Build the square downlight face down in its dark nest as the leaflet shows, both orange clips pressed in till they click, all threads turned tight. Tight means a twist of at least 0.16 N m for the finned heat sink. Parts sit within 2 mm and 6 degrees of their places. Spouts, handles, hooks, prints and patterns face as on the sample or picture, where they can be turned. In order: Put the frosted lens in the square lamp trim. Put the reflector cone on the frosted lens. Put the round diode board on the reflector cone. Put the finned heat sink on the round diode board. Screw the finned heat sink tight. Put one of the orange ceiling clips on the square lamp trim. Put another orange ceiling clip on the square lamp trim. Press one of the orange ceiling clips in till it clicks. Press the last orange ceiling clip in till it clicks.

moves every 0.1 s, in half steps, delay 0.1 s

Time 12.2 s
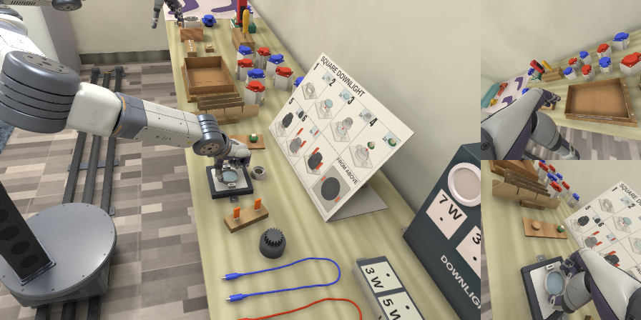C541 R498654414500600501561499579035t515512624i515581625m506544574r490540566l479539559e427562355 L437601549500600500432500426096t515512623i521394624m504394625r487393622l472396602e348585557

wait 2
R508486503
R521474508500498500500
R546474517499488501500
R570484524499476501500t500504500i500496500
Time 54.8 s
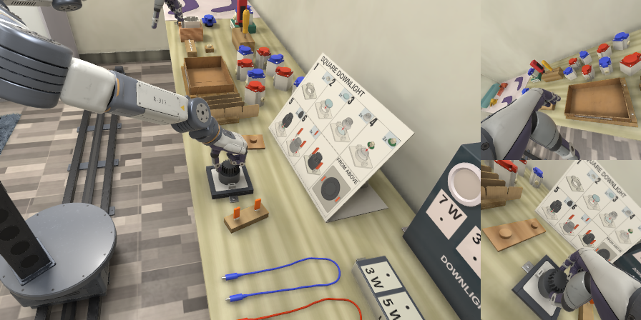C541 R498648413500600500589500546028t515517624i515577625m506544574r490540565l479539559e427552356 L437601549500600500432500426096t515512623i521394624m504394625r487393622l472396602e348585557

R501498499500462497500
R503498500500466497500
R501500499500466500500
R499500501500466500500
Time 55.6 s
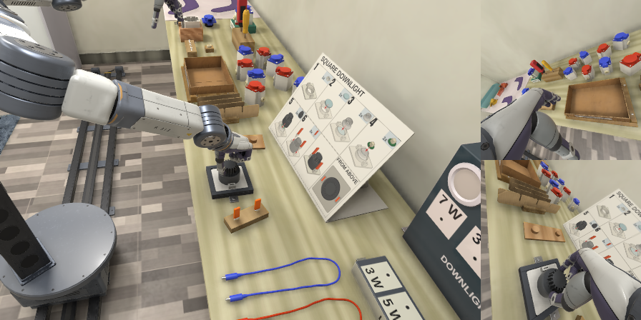C541 R498648413500600500553500585028t515517624i515577625m506544574r490540566l479539559e427557356 L437601549500600500432500427096t515512623i521394624m504394625r487393622l472396602e348585557

R500500503500414500500
R500500500500398500500
R500500500500396500500t500505500i500495500
R500500500501416501500
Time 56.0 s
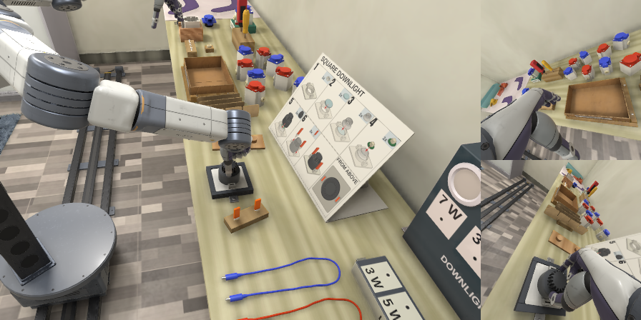C541 R498648413501600500494500600028t515517624i515577625m506544574r490540566l479539559e433564361 L437601549500600500432500426096t515512623i521394624m504394625r487393622l472396602e348585557

R500502500499454501500t500505500
R499502499499496501500t500502500
R499502499500540500500t500510498i501490498m500500498r500500498l500500499
R499502499500582500500t501518496i502482496m500500497r500500497l500500497
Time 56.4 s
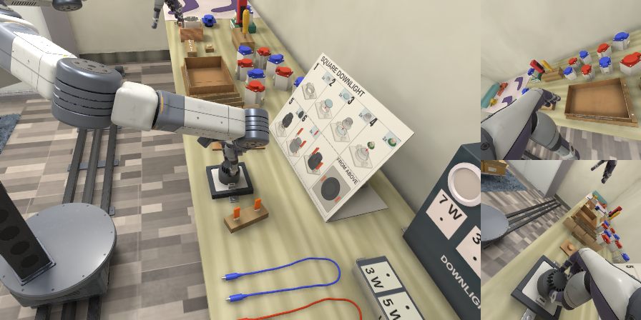C541 R498648414500600501471499596024t515520625i515574625m507544574r490540566l479539559e439569367 L437601549500600500432500427096t515512623i521394624m504394625r487393622l472396602e348585557

R500502497500602500500t503521495i503479495m500500497l501500497
R500502497500600500500t503521495i503478495m500500497r500500497
R500502497499592499500m500500497r500500497l501501498
R499502499499576499500m500500497l501500498
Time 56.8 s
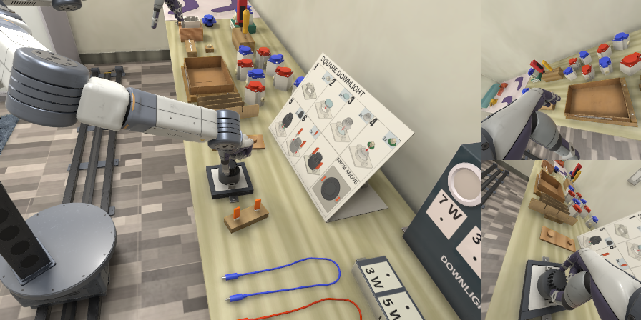C541 R498648413500600500534500594021t515522624i515572625m507544570r490540562l479539556e431562358 L437601549500600500432500427096t515512623i521394624m504394625r487393622l472396602e348585557

R500502500501556499500m500500497r500500497l500500498e485474490
R500502500500540500500m500500497l500500498
R501502499500536500500
R500502497500534500500m500500497r500501498l500501498
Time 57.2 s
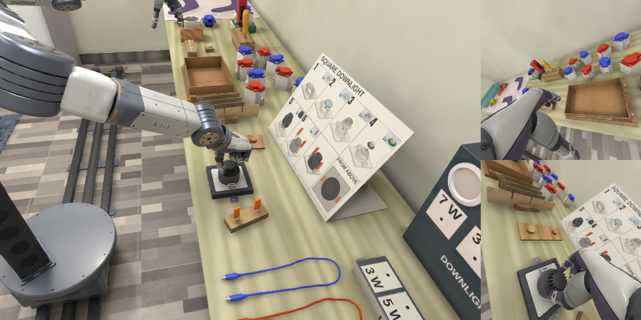C541 R498648413500600500566500575021t515522624i515572625m507544567r490540559l479539554e427556356 L437601549500600500432500426096t515512623i521394624m504394625r487393622l472396602e348585557

R499502499500534500500
R500502500500536500500e507482510
R499502501501538501500m500501498r500501498l500501499
R500502500501542501500e495518491
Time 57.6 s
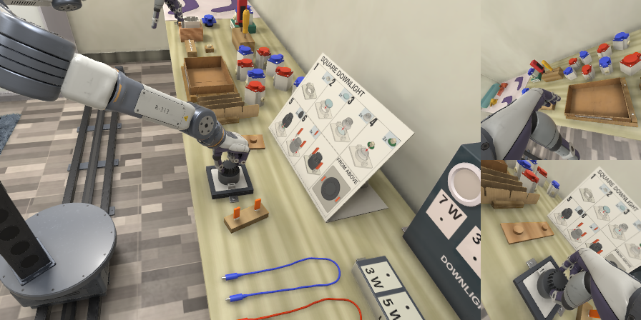C541 R498648413501600500582500557021t515522624i515572625m507544564r490541558l478540552e428550358 L437601549500600500432500426096t515512623i521394624m504394625r487393622l472396602e348585557

R500502500500546500500
R500502500500546500500r500502499l500501499
R500502500500546500500
R500502500499562501500
